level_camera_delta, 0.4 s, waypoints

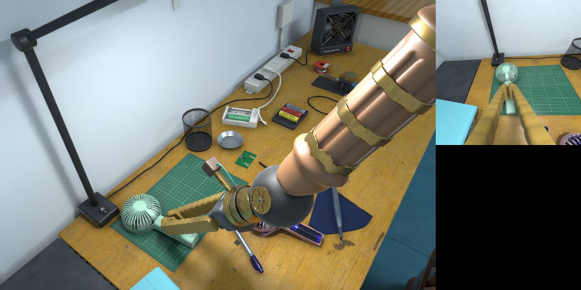R -108 646 438, -61 71 34, 49 0 87, 0. Camera 1461, -1 69 73, 100 2 0

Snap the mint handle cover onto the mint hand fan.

R502485499500500499540
